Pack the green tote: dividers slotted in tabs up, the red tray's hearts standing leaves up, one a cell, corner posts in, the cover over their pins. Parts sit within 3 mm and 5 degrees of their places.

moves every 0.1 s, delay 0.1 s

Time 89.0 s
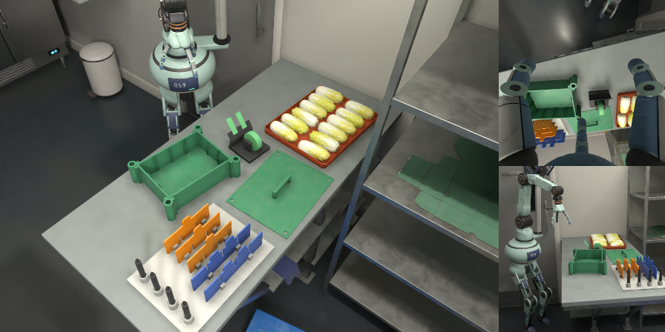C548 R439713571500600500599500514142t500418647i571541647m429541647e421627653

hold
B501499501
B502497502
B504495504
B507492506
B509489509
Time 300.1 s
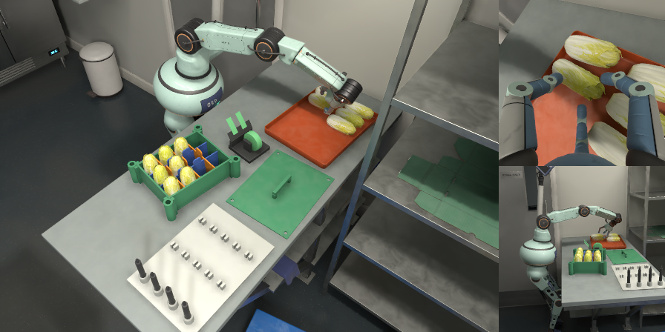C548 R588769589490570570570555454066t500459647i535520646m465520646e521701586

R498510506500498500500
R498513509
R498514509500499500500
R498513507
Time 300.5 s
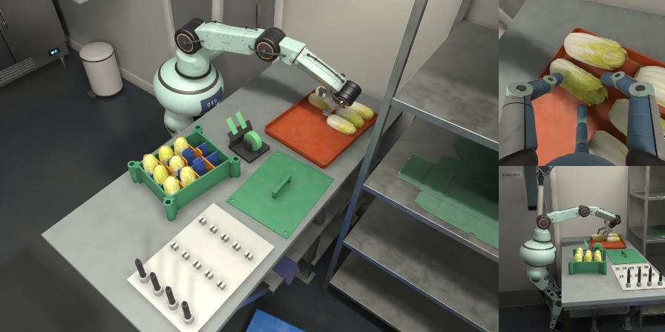C548 R587773592489570570571555456066t500459647i535520646m465520646e522701587

R498509505
R499505504
R499502502
hold
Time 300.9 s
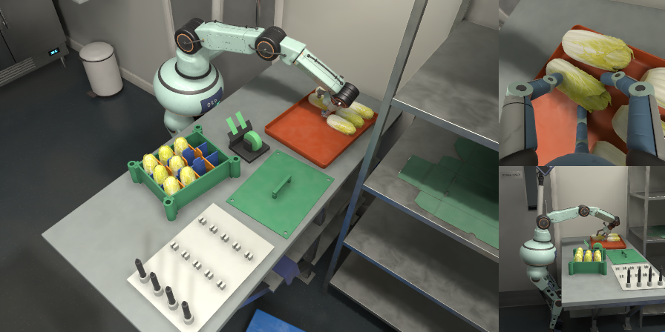C548 R587777594489570570571555456066t500459647i535520646m465520646e522701588

hold
Rt500506500i495497500m505497500
Rt500512500i490494500m510494500
Rt500512500i490494500m510494500
Rt500501500i499500500m501500500
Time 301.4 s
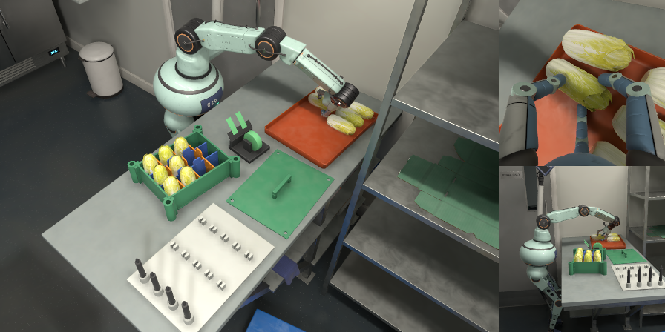C548 R586777594489570570571555456058t500464647i532518647m468519647e522701588

Rt500503498i495498498m505497498
Rt500505497i492496497m508496497
Rt500506498
R499498499
R498496498
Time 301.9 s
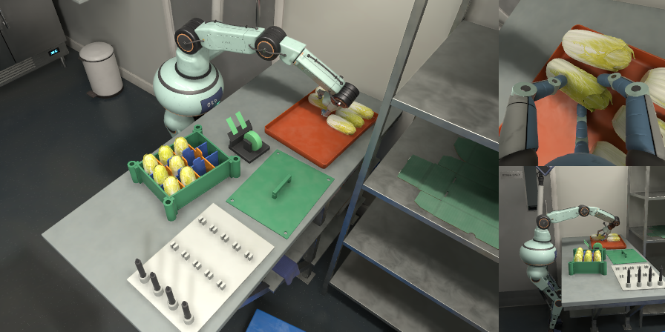C548 R586777594489570570571555456054t500466646i531517646m468518647e522701588

R496491497m508496498
R494486497t500502500i492498498m509497498
R491481497i493498498m508497498
R488480499
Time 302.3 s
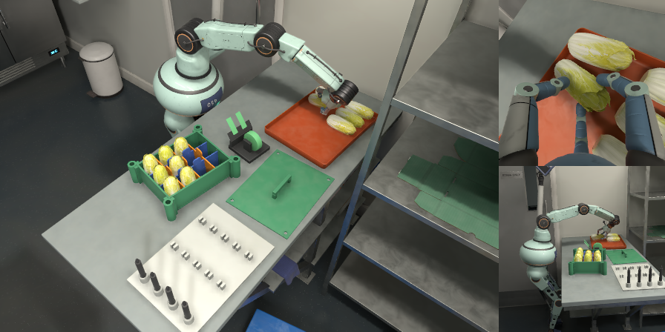C548 R584772593489570570571555456051t500470645i531516646m468516646e521697588

R486479502t500500499
R486480505
R488485506
R492491505
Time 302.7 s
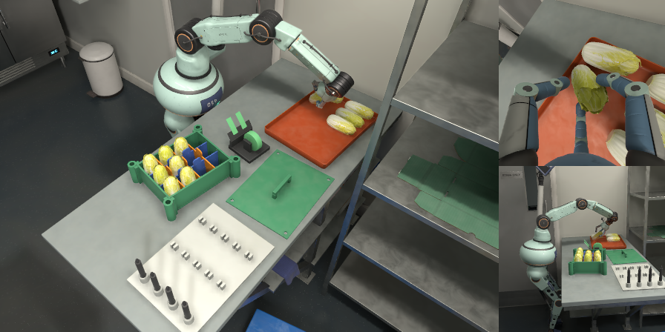C548 R579765594489570570571555456050t500471645i530515646m468516646e517685589

R496495503
hold
hold
hold
hold
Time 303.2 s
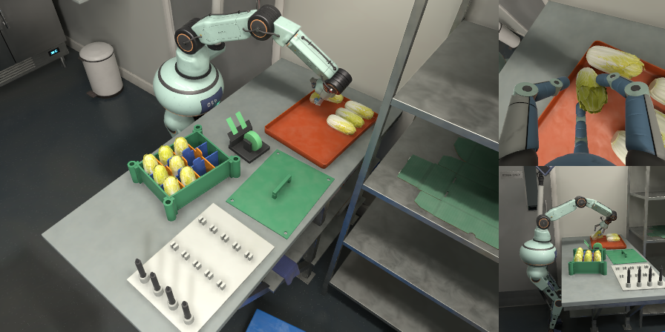C548 R577762595489570570571555456050t500470645i530515646m468516646e515680590

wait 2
R501499500
hold
R500500500
hold
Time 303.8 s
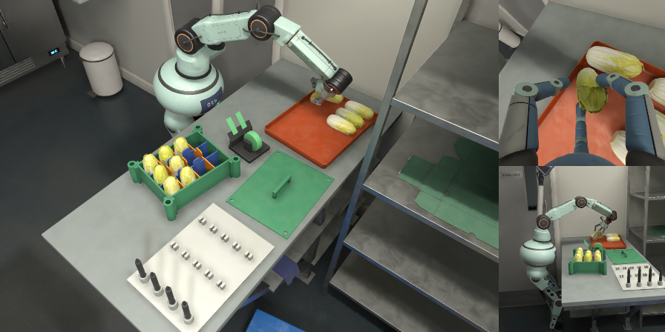C548 R577762595489570570571555456050t500470645i530515646m468516646e516681590

hold
hold
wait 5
R499498502498500499500
R498496504494500498500t500503500i491497498m510496498
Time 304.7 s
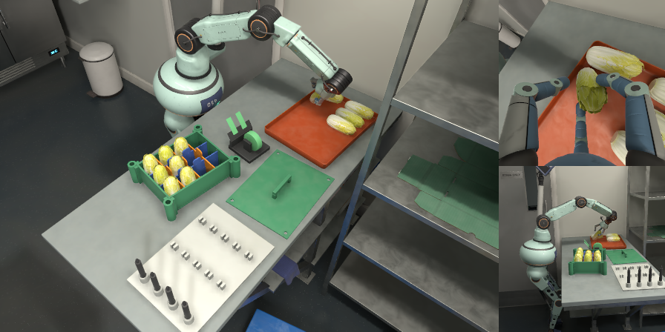C548 R577762595489570570571555456050t500470645i530515646m468516646e516681590

R497493507490500496500i490496497m511496497
R496490510487500495500
R495485511486500495500
R494480508487501495500
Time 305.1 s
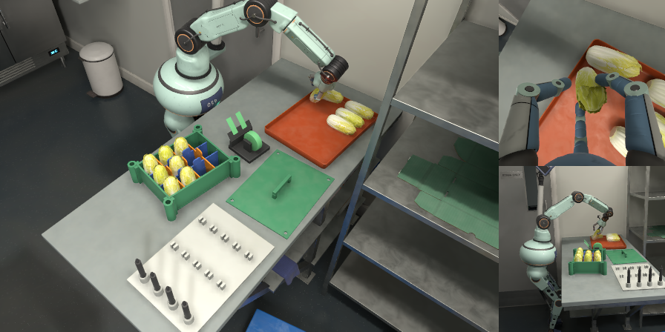C548 R576760598493580560574545450047t500473645i530514646m469515646e512669595

R491473501491502497500
R486466492494504499500
R478465484495506500500
R470466478495507501500
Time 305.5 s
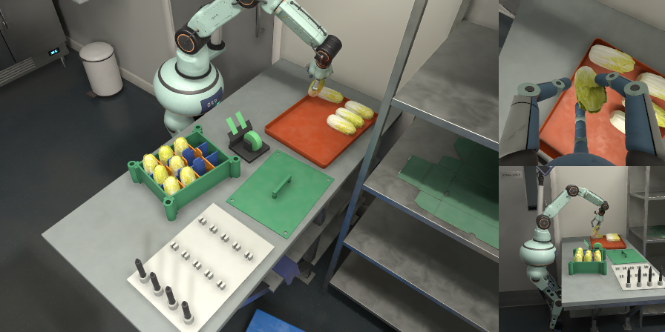C548 R571747597499588547573533440047t500473645i530514646m469514646e503655601

R465471474495507501500
R463476472495507501500
R461480471496508502500
R460482471496508502500
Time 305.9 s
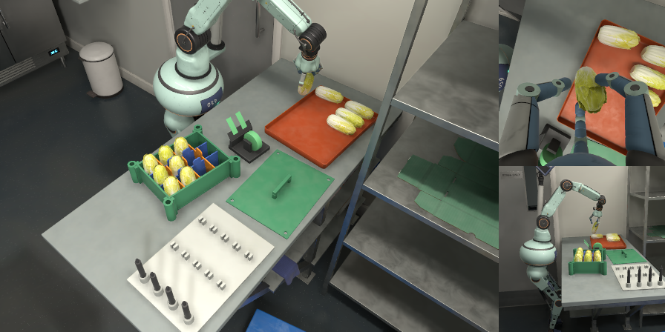C548 R556735586504591540565528430047t500473645i530514646m469514646e488643603

R459483470495507501500
R458484469495507501500
R458486469495508501500
R458488468495508502500
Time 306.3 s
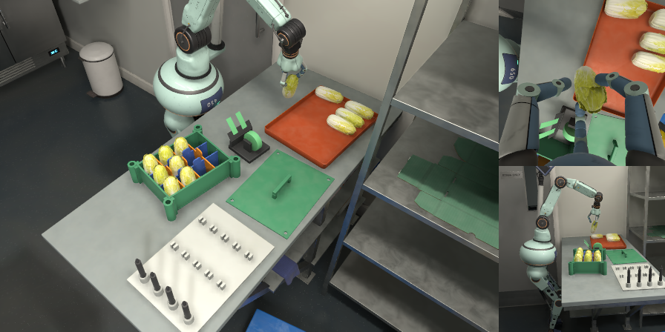C548 R538729573507594534556524421047t500473645i530514646m469514646e475636604

R457489468495507502500
R457490469495507501500
R457490468494508501500
R458491468494508502500
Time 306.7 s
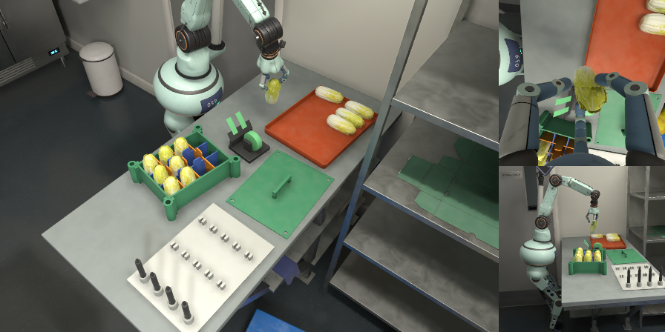C548 R520724559510596526546519413047t500473645i530513646m469514646e466632607

R459492469495507502500
R458493468495507501500
R458494468495508501500
R457494468495508501500
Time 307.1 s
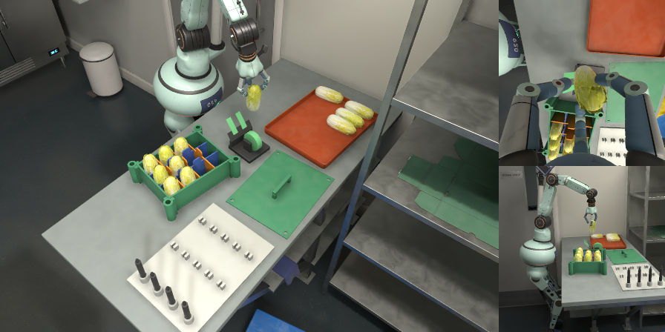C548 R502721545511598517536512407047t500473645i530513646m469514646e460630608

R458495468495507502500
R458496468494507502500
R459497468494507501500
R458498469495508501500
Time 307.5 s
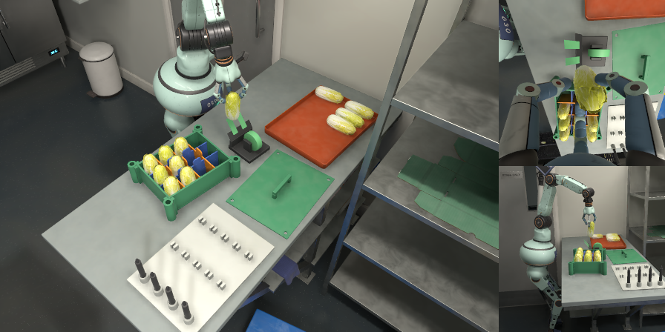C548 R483719531511599509525506403047t500473645i530513645m469514646e456630606

R457499468495508501500
R458500468495508501500
R458502468495508502500
R459505469494507502500
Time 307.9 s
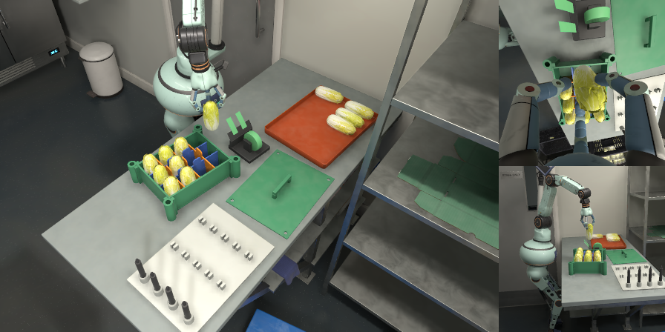C548 R465719517511599501513499401047t500473645i530513645m469514646e453631601

R464512472494507501500
R469519477496506501500
R481523485497504501500
R491524493
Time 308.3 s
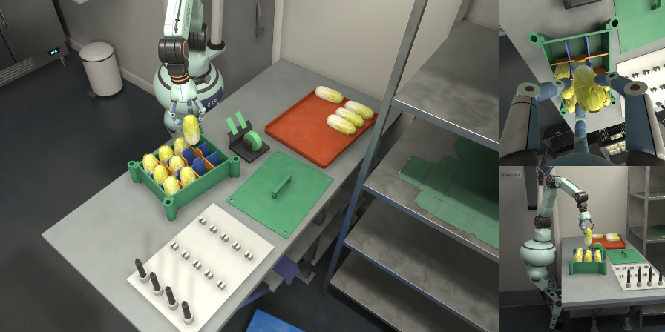C548 R450725506509599494504493400047t500473645i530513645m469514646e449634593

R497518498
R499510500
R500504500
hold
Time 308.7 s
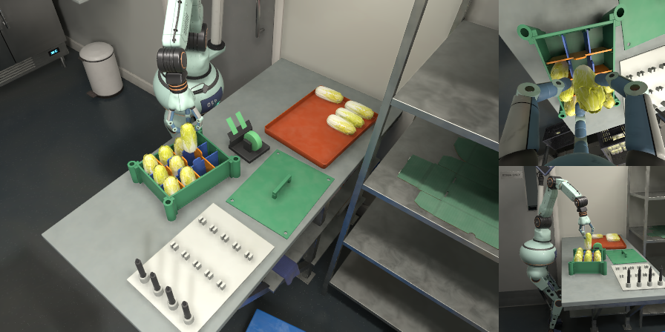C548 R448732504509599492503492400047t500473645i530513645m469514646e449636590

hold
hold
hold
R500500500500501500500
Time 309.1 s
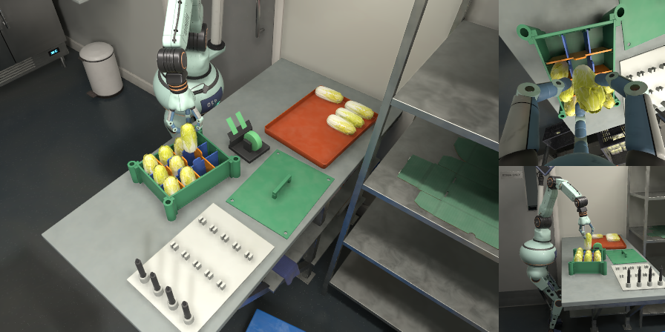C548 R448732504509599492503492400047t500473645i530513645m469514646e449636589

hold
hold
hold
hold
hold
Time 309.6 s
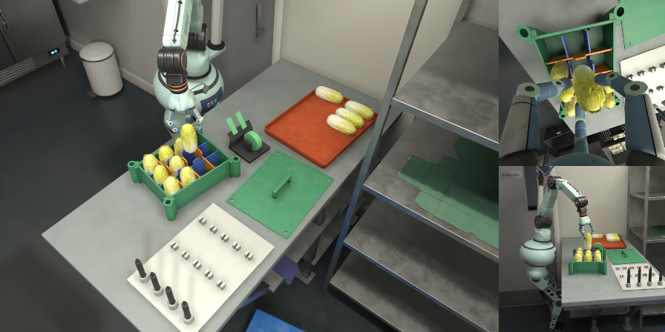C548 R448732504509599492502492400047t500473645i530513645m469514646e449636589

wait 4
R500501500499500500500
R500502500498500500500
R501504501497500500500
R501507501496500500500
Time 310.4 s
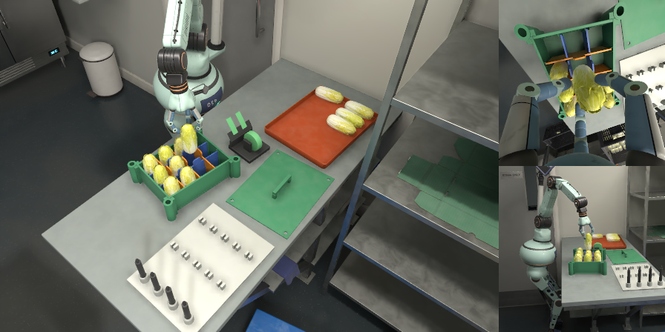C548 R448732504509599490502490401047t500473645i530513645m469514646e449636590

R500514500
R500520500498500500500
R500526500
R500528500
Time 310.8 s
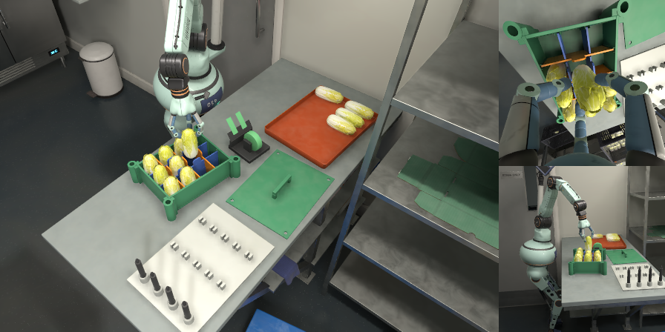C548 R448738504509599487502487401047t500473645i530513645m469514646e449636590

R500529500
R500529500
R500529500
R500527500
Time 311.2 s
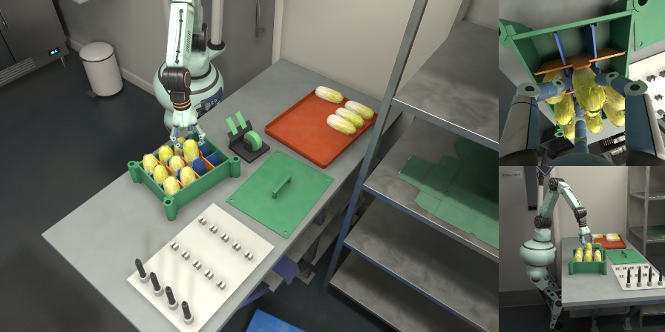C548 R448752504509599487502487401047t500473645i530513645m469514646e449639584

R500522500
R500515500
R500508500
R500505500
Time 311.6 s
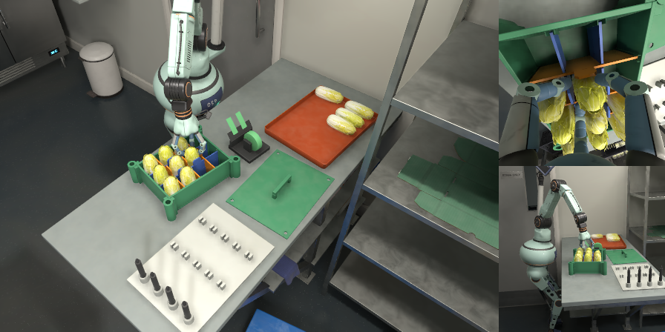C548 R449761504509599487502486401046t500473645i530513645m469514646e449642579

hold
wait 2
R500503501m510498498
R500503502t500498500i493500499m508499498
R500503503t500493501i499503501m502502500
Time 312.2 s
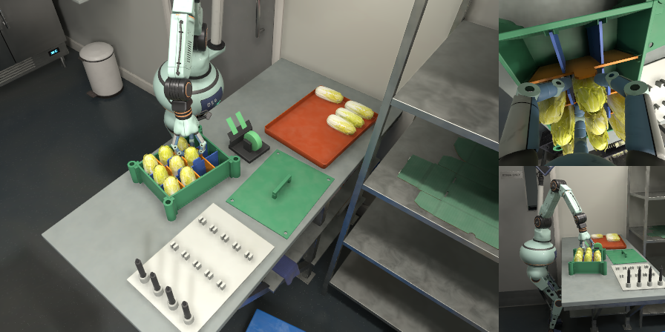C548 R448761504509599486502486401046t500473645i530512645m469513645e449642579

R500503503t500488502i504506502m498505501
R500503503t500489502i505507502m497506502
Ri504506501m497505501
Ri503504500m498504500
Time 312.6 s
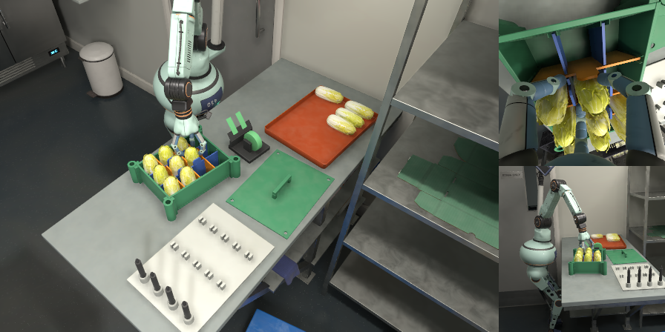C548 R448761505509599486502486401059t500463646i533517646m467518646e449642579

Ri501501500m500501500
hold
Ri499499500
hold
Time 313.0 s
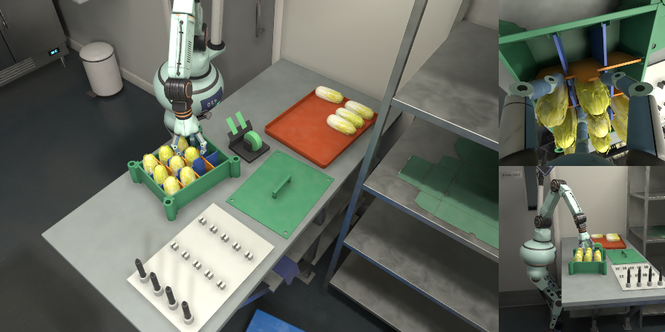C548 R448762506509599486502486401065t500460647i535521647m465521647e449642579

R500496501
R500491501
R501481501
R503470500t500499500i501500500m499500500
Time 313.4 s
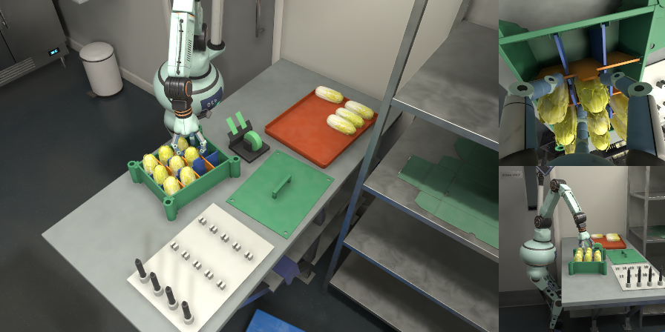C548 R448760506509599487502486401064t500460647i534520647m466520647e449641580

R511465502501500499500t500498500i501501500
R522466505502501498500
R533471507503502498500
R543477509503502497500
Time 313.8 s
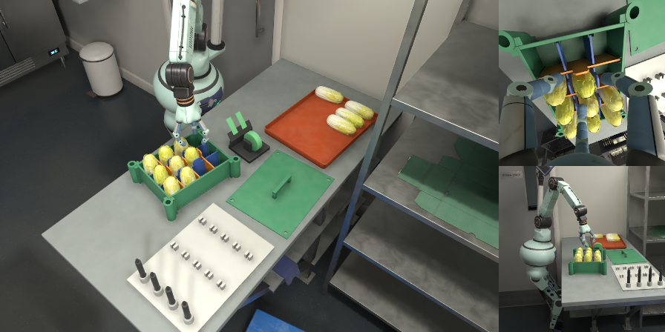C548 R453746507510599487501487401065t500459647i535521647m465520647e450637588

R548484511503502497500
R549489511503502497500
R550493511503502497500
R551495512503502497500
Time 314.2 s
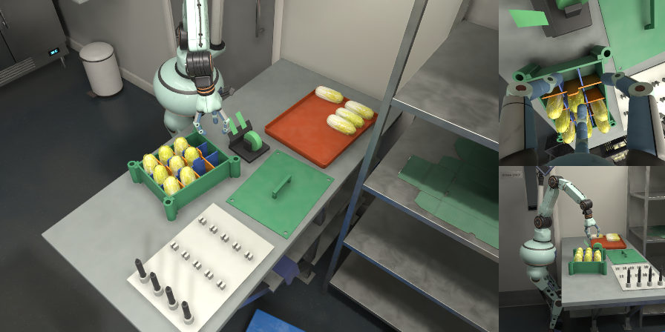C548 R473738511513599491497492400066t500459647i535521647m465520647e456635593

R552496512503502496500
R552498512503502496500
R551499512503502497500
R552500512503502497500
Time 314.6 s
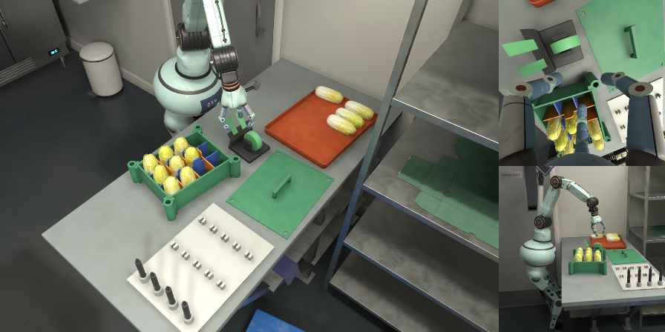C548 R495737517517598495494496400066t500459647i535521647m465520647e461636594

R552501512503502496500
R552502512503502496500
R552503512503502497500
R552503512502502497500
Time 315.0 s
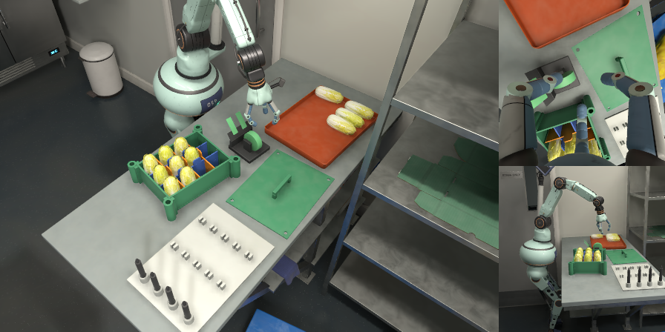C548 R515737521520598498491500400066t500459647i535521647m465520647e468638593

R553505513502502496500
R552506513503502496500
R550506512503502496500
R550507512503502496500
